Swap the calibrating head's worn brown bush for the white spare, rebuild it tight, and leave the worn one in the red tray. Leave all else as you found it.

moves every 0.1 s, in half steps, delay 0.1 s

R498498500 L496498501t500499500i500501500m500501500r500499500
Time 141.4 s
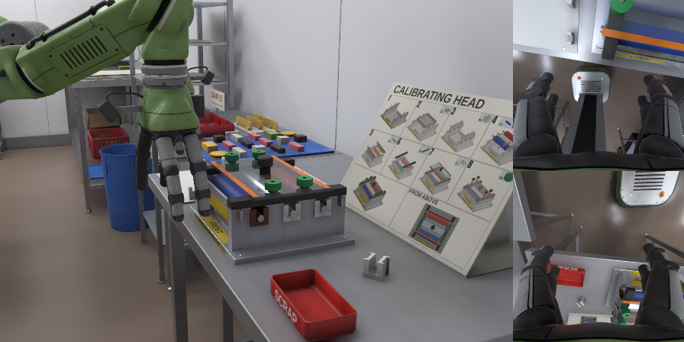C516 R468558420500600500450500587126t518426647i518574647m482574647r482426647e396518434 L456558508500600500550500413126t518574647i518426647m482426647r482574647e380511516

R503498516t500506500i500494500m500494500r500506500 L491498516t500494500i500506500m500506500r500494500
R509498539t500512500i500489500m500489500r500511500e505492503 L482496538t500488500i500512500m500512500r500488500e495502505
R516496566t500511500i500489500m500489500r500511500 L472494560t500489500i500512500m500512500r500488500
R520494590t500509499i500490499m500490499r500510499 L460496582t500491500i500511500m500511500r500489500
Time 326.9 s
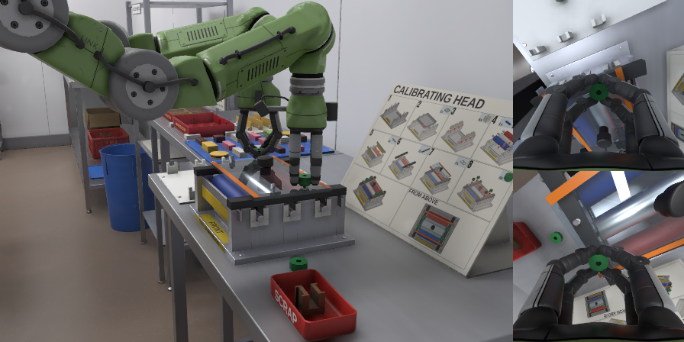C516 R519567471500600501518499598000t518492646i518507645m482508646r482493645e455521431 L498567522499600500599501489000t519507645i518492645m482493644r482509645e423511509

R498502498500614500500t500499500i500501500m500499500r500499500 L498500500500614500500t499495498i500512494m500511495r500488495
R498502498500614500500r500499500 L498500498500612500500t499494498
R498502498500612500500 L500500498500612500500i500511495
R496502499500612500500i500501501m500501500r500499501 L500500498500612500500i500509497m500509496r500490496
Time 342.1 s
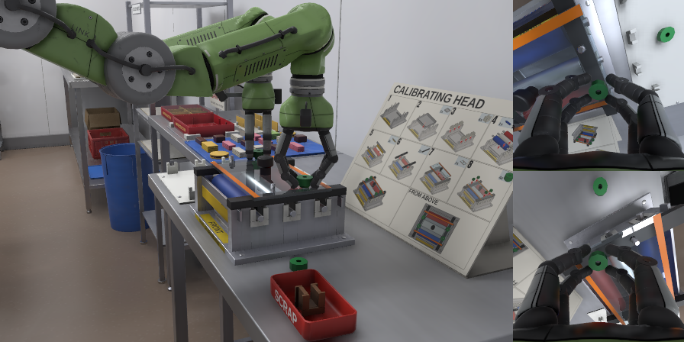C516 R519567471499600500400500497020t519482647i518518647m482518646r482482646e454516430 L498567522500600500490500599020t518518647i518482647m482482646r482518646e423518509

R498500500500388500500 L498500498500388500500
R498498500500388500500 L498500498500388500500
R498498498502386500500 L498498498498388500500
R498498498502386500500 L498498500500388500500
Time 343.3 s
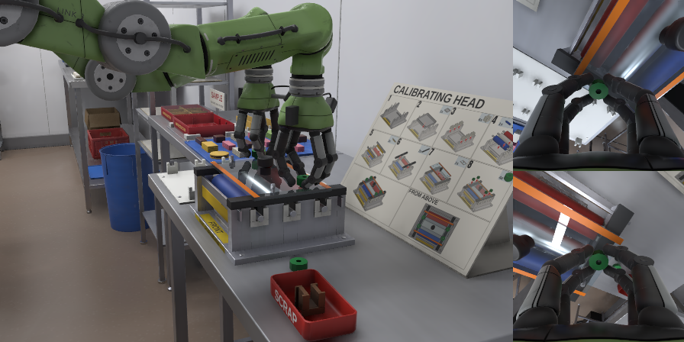C516 R519567471500600500583500444011t518486647i518513647m482515646r482486646e453505430 L498568522500600500449500414011t518513647i518486647m482485646r482515646e425525510

Rt500501500i500497499m500499500r500501500 Lm500504500
Rt500504498i500492497m500495498r500505498 Lt500498499i500503499m500502499r500499500
R498498500500508500500 L498498500500508500500t500494498i500508497m500506498r500494498
R498498500500548500500t500505498i500491497m500494498r500506498 L498498500500548500500t500495498
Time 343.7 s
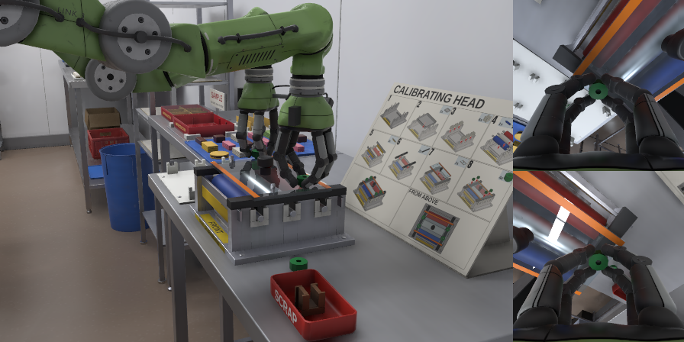C516 R519568471500600500584500446006t518489646i518511647m482511645r482489645e454505430 L498568522500600500452499412006t518511646i518489646m482489646r482512646e425525510

R498498498500590500500t500505498m500495498r500505498 L498498500500590498500t500495498m500506498
R496498499500608500500t500506498i500492497m500493498r500506498 L498498498500610498500i500507497r500495498
R496498499500612500500t500507497i500491496m500492497r500507497 L498498498500612500500
R498498498500614500500t500508497i500490495m500491496r500508496 L496498499500612500500t500496498
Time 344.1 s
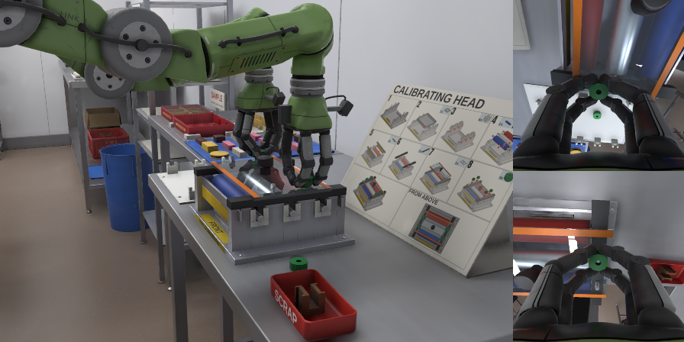C516 R519568471500600501533501406002t518490646i518508646m482508645r482492645e454508430 L499568522500600500408500461002t518509646i518491646m482492645r482510645e425524510

R498498498498614500500i500488495m500491496r500509496 L496498501500614500500m500504498r500495498
R498496500498612500500t500508497i500488495m500491496r500510496 L498498500500614500500i500507497r500494497
R498496500500612500500i500489495r500509496 L498498500500612500500r500495498e500482500
R498496498500614498500t500507497i500491496m500492497r500508497 L498498498500612498500i500508497r500494498
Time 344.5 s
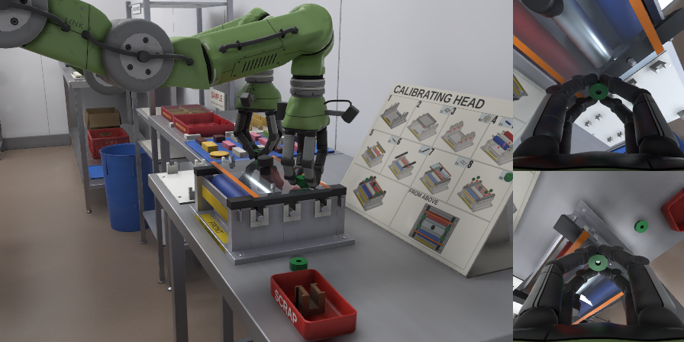C516 R519568471499600500450500413000t519491646i518507646m482508645r482493645e454511430 L499568522500600500411500545001t519508645i518491646m482492645r482510645e424522509

R498496498500614500500t500505497m500494497r500506497 L498498500500612498500t500495498i500509496m500506497
R498498500500612500500t499504498i500493497m500495498r500505498 L498498500500614500500r500493497
R498498498498612500500i500494497m500496498r500504498 L498498500500614500500r500494497
R498496498498612500500m500495498 L498498498500612500500
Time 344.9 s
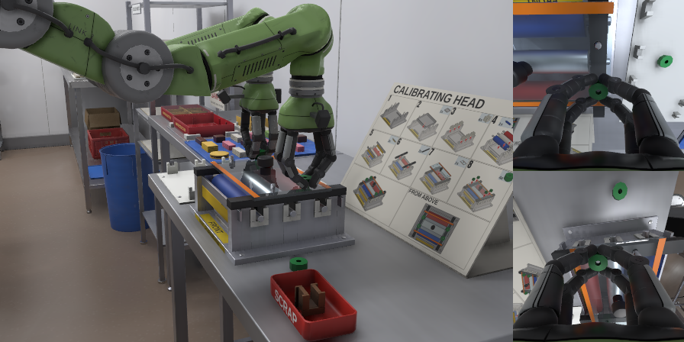C516 R519568471500600501402500481000t519491645i518507646m482508645r482492645e454515430 L499568522500600500476500597000t519507645i518491646m482492645r482509645e424519509

R498498498500614500500i500493496r500506497 L498496500500612500500i500508497m500505498r500494498
R498498498500612500500t500505498m500494497 L498496500500612500500
R498496498500612500500t500506498i500491496m500493497r500507497 L498498498500612498500
R498498498500612500500m500492497 L498498498500612498500m500505498r500495498e498480500
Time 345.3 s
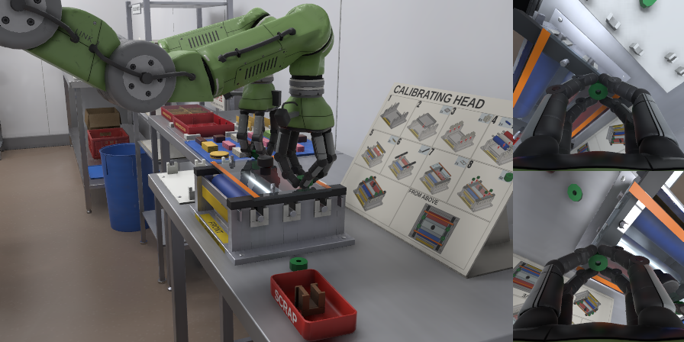C516 R519568471500600500422500562000t519491645i518507645m482508645r482492644e454518430 L499568522499600499557501582000t519507645i518491646m482492645r482509645e423517509

R498498498500614500500t499506498r500508497 L496498501500614500500t499498499i500507497m500504498r500496498
R498496498500614502500r500507497 L498498498500614500500m500503499r500496499
R498496498500612502500t499505498i500493497m500494498r500505498 L498498498500612498500i500506498r500496499
R498498498500612500500t500503499i500495498m500495499r500503499 L498498498500612498500t500497499
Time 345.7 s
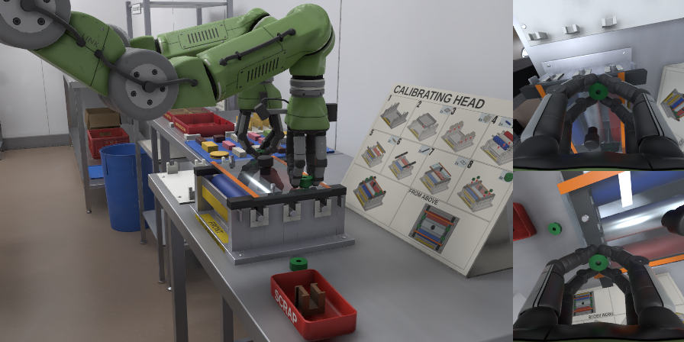C516 R519568471500600501497499600000t519492646i518507646m482509645r482493644e455521431 L499568522499600500600501510001t519507645i518491646m482492645r482509645e423513509

R496498499500612500500t500502499i500497498m500497499r500501499 L498498500500612498500
R496498499500612500500t500501500i500497499m500498500r500501500 L498498498500612500500
R498498498500612500500i500497500m500499500r500500501 L498498498500614500500t500498499i500505498m500502499r500497499
R496498499500614502500t499500500i500498500r500499501 L498498500500614500500t500499500i500504499m500501500r500498500
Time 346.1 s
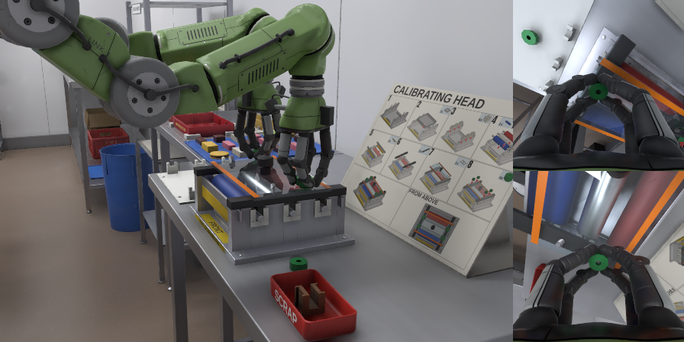C516 R519568471500600500573499568001t519491646i518508646m482509646r482492645e455524431 L499568522499600500573500431001t519507645i518491646m482492645r482510645e422510509

R496498499500614502500m500499500 L498498500500612498500i500503499m500501500r500499500
R498500498500612500500i500499499m500500499r500498500 L498498498500612498500t499500500i500502499m500499500r500500499
R498500498498604500500m500499500r500499500 L498498498500604500500m500499500r500500499
R496498499500564500500i500499500m500500501 L498498500500564500500t499502500i500500499m500497500r500502500
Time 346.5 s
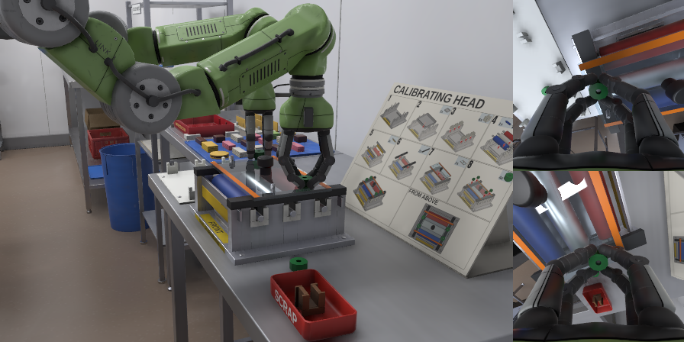C516 R519568471500600500599500489001t519491646i518508647m482510646r482492645e456526431 L499568522500600500496500400002t519508646i518490646m482491645r482511646e422507509

R498498498500514500500t501500500i500501500m500500501 L498498498500514500500t500506501i500495500m500494501r500505501
R498498498500456500500t500499500i500502500m500501500r500499500 L496498499500456500500t500509500i500492500m500492501r500506501
R498498498500408500500t500498500i500503500m500502499r500498500 L496498499500412500500t500508501i500492501m500492502r500506501e504504501
R498500498500388500500t500497500i500502500m500503500r500498500 L498500500500392500500m500495500
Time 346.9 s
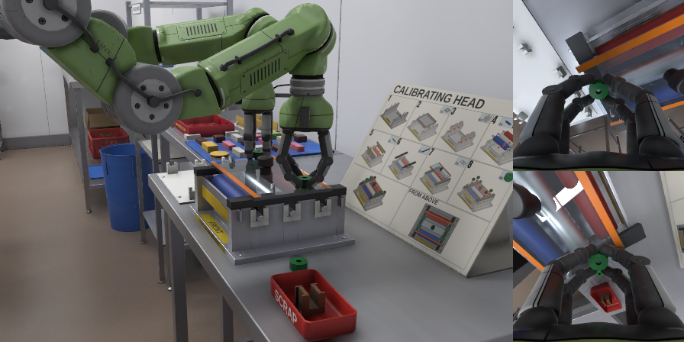C516 R519568471500600500600500495005t519490646i518511647m482511647r482490646e456526431 L498568522500600500501500400014t519515646i518485646m482485646r482516646e422506509

R498500498502386500500t500493500i500506499m500506500r500495500 L498500500500388500500i500498500m500498500r500502500
R498498498502386500500t500492500i500507499m500507500r500493500 L498498500500390500500
R498498500500386500500t499495500i500506500m500505500r500494501e498482500 L498498498500390500500
R498498500500386500500i500502500m500502500 L498498498500388500500
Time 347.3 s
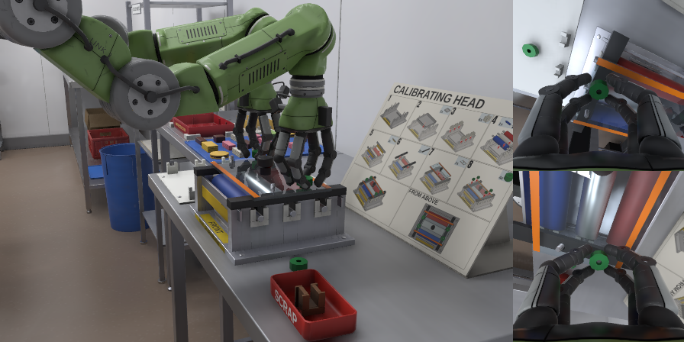C516 R519568471500600501568500573018t519482646i518517646m482517646r482485646e456524431 L498568522500600500576500434020t518518647i518482646m482482646r482518647e422509509

R498498498500386500500 L498498498500388500500
R498498498500386498500 L498498498500390500500
R498498500502386498500 L498500500500390502500
R498498500502386500500 L498500500500388502500
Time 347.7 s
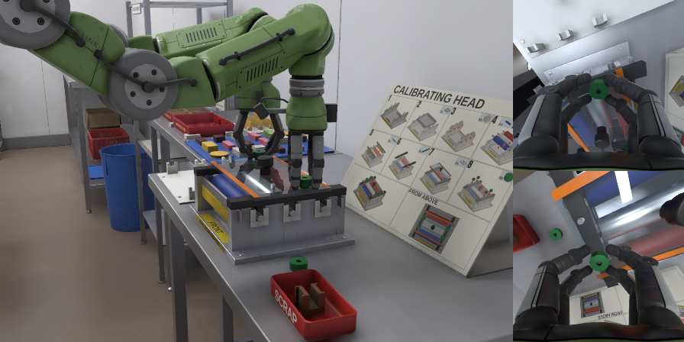C516 R519568471500600500487500599020t518482646i518518647m482518646r482482647e455521431 L498568522500600499599500514020t518518647i518482646m482482646r482518647e422512509

R498500498500386500500 L498498498500388500500
R498498500500386500500 L498498498502390500500
R498498500500386500500 L498500498500390500500
R498498498500386498500e500480500 L498500500500390500500
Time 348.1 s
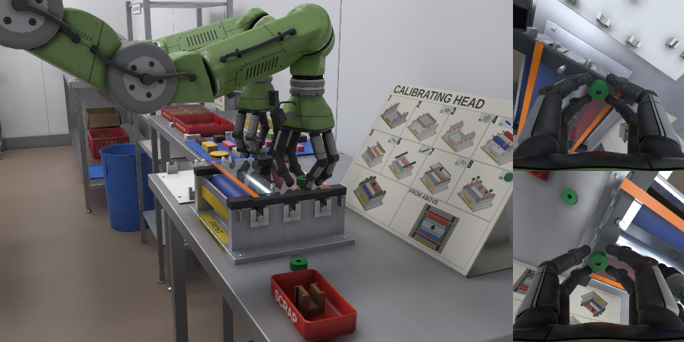C516 R519568471499600500416499554020t518482646i518518647m482518646r482482647e455519430 L498568522500600500555500583020t518518647i518482646m482482646r482518647e423516509

R498498498500386498500 L498498500500388500500
R498498498500386500500 L498498498500388500500
R498498500502386500500 L498498498500390500500
R498498500502386500500 L498500500500390500500
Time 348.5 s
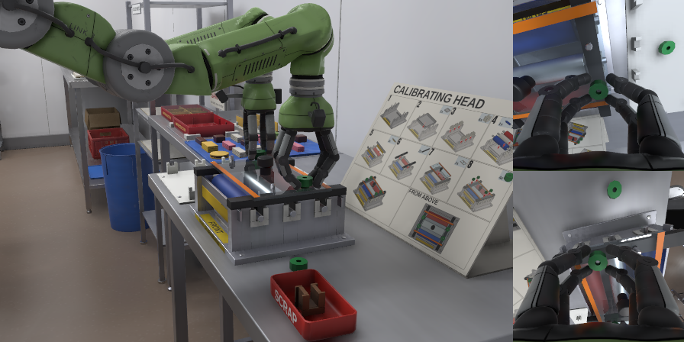C516 R519568471500600500405500470020t518482646i518518647m482518646r482482647e454515430 L498568522500600500474500596020t518518647i518482646m482482646r482518647e423519509

R498498498500386500500 L500500500500390500500
R498498498500386498500 L498498500500388500500
R498500498502386498500t500502500i500497500m500498500r500503500 L498498498500388500500
R498498500502386500500t500504500i500495500m500496500r500505500 L498498498500390500500
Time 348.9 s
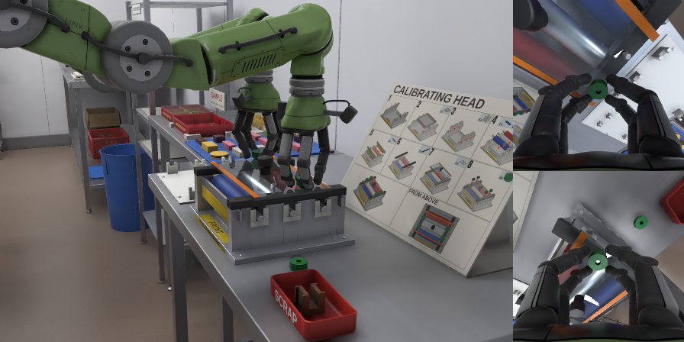C516 R519568471500600500461500408020t518482646i518518647m482518646r482482647e454512430 L499568522500600500410500544020t518518647i518482646m482482646r482518647e424521509

R498498498500394500500t500504500r500505500 L498498500500390500500t500496499i500502500m500502500r500497500
R498498498500434500500t500504500i500495500m500496500r500505500 L498498500500388500500t500494499i500504500m500505500r500495500
Rt500504500i500496500m500496500 L498498500500396500500t500494500
Rt500502499i500497498m500497499r500504498 L498500498500436500500t500496500i500504500m500505500r500495500
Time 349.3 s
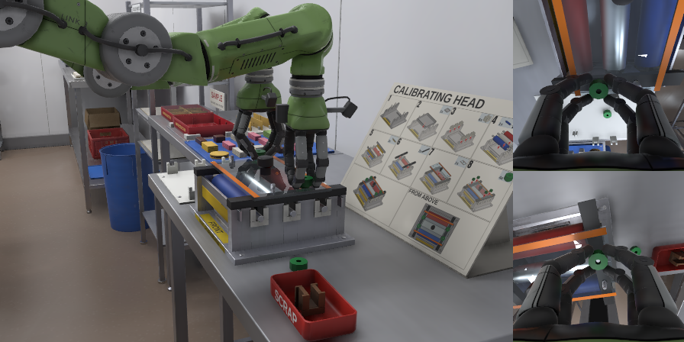C516 R519568471499600500522500403010t518487646i518513647m482514646r482488647e454509430 L499568522500600500407500462013t518514646i518484646m482485646r482515647e425524509

Rt500504498i500492496m500493497r500508496 Li500504500m500504500r500496500
Ri500494497m500495497r500506497 Lt500498499i500503499m500503499r500497499
Rm500496498r500505498 Lt500494498i500507497m500507497r500492497
R498498500500506498500t500505498i500493497m500496498r500507497 L498498500500508500500m500507497
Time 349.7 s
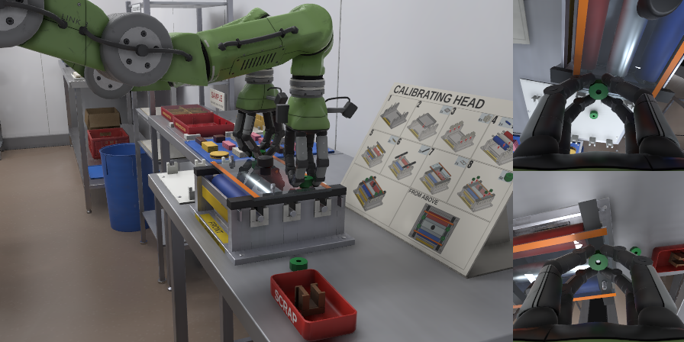C516 R519568471499600500522501402006t518488646i518510645m482509644r482491645e454509430 L499568522500600500416500446007t519511646i518488646m482489646r482512646e425524509

R498498500500544500500i500492497m500495498 L498498500500546500500t500494498i500506498m500507497r500493497
R498498498500586500500 L498498498500586498500t500494498i500507498m500507497r500493497
R498498498500606500500t500505498i500492497m500494498r500506498 L498496498500604498500i500507498m500507497r500492497
R498498498500608500500t500506498i500492497m500492497r500508497 L498496498500606500500m500507497
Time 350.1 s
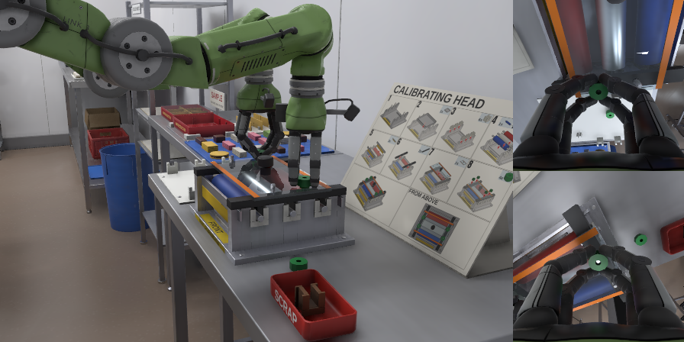C516 R519568471500600501479500402003t518489645i518508645m482508644r482493645e454511430 L499568522500600500401500487000t519507645i518491645m482492645r482508645e424524509

R498498498500608500500t500507497i500490496m500491496r500509496e505506503 L498498498500608500500m500507498
R498498498498608500500t500508496m500490495r500510495 L498498498500608500500t499498498i500505498m500505498r500495498
R498498498498608500500 L498496498500608500500t499499499i500503499m500503499r500497499e500480500
R498496498500608500500m500491496 L498498498500608500500t499500500i500501500m500502500r500499500
